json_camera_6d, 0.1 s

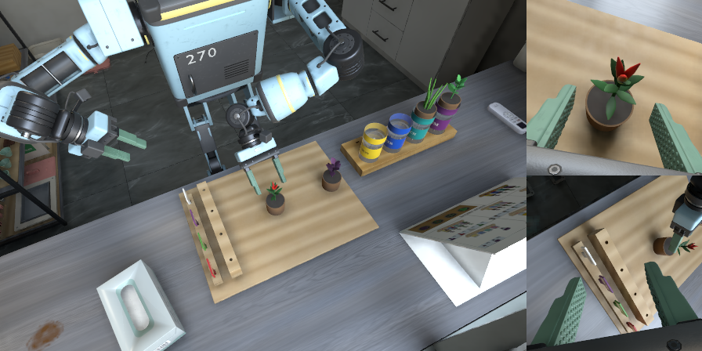R -316 -62 759, 59 26 77, 78 -43 -45, 56. L 20 25 888, 39 91 14, -88 42 -23, 70. Base. Camera 841, -7 -58 -81
{"right": {"position": [-0.316, -0.062, 0.759], "rotation": [-0.214, -0.862, 0.460, 0.780, -0.434, -0.451], "gripper": 0.056}, "left": {"position": [0.020, 0.025, 0.888], "rotation": [0.268, 0.037, -0.963, -0.880, 0.417, -0.228], "gripper": 0.070}, "base": [0.000, 0.000, 0.000]}

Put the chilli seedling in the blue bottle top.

{"right": {"position": [-0.316, -0.062, 0.758], "rotation": [-0.215, -0.862, 0.460, 0.779, -0.435, -0.451], "gripper": 0.056}, "left": {"position": [0.029, 0.052, 0.904], "rotation": [0.268, 0.037, -0.963, -0.880, 0.417, -0.228], "gripper": 0.067}, "base": [0.000, 0.000, 0.000]}
